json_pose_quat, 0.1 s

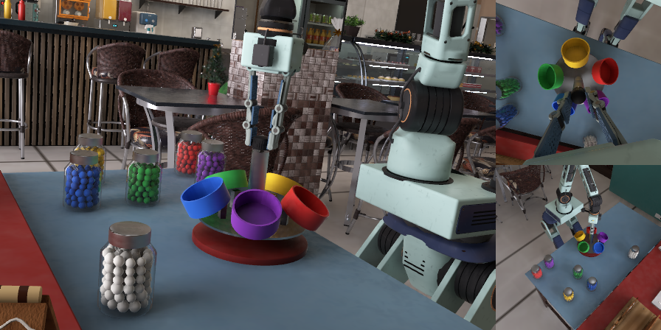R 403 -49 209, 0 0 -100, -56 83 0, 31. Base. Camera 941 788 383, -51 -83 -23, -86 50 11
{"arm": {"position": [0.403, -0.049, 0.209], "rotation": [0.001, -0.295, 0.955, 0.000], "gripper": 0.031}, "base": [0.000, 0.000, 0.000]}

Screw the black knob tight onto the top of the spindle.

{"arm": {"position": [0.402, -0.050, 0.210], "rotation": [-0.001, -0.062, 0.998, -0.001], "gripper": 0.000}}
